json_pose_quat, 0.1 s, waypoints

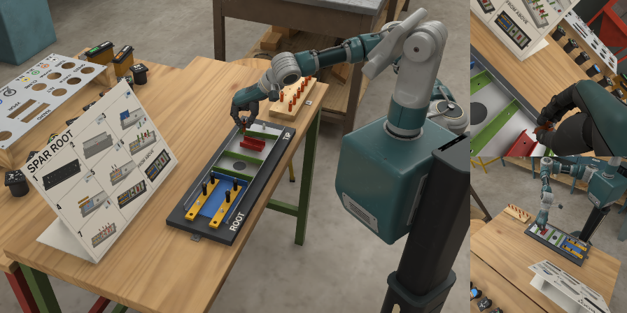R 554 39 109, 3 3 -100, 72 70 4, 4, tips 16 37 125, 24 55 125, 7 57 127, -10 41 62, -21 40 56. Base. Camera -437 768 1013, 63 -44 -64, -58 -82 0
{"arm": {"position": [0.554, 0.039, 0.109], "rotation": [0.009, 0.389, 0.921, 0.018], "gripper": 0.004, "thumb": [0.016, 0.037, 0.125], "index": [0.024, 0.055, 0.125], "middle": [0.007, 0.057, 0.127], "ring": [-0.010, 0.041, 0.062], "little": [-0.021, 0.040, 0.056]}, "base": [0.000, 0.000, 0.000]}

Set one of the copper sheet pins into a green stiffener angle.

{"arm": {"position": [0.514, 0.127, 0.095], "rotation": [0.008, 0.467, 0.884, 0.022], "gripper": 0.000, "thumb": [0.015, 0.043, 0.123], "index": [0.023, 0.052, 0.125], "middle": [0.006, 0.053, 0.125], "little": [-0.021, 0.040, 0.055]}, "base": [0.000, 0.000, 0.001]}
